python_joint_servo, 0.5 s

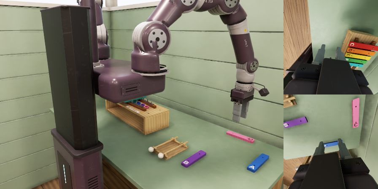R joints 21 39 40 76 1 25 -111, 445 -336 935, 1 0 -100, 100 -2 1, 47. L joints 73 15 32 122 0 11 14, 140 446 1015, 0 0 -100, 100 -6 0, 37. Torso joints 842. Base. Camera -423 -717 1298, 61 73 -30, 77 -64 0
right.servo_j([0.371, 0.676, 0.692, 1.326, 0.012, 0.441, -1.930])
right.gripper.move(0.047)
left.servo_j([1.268, 0.270, 0.563, 2.122, -0.009, 0.185, 0.248])
left.gripper.move(0.037)
torso.move(0.842)
base.move(0.000, 0.000, 0.000)

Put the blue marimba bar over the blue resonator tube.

right.servo_j([0.398, 0.727, 0.683, 1.287, 0.007, 0.440, -1.782])
left.servo_j([1.264, 0.269, 0.563, 2.122, -0.010, 0.185, 0.252])
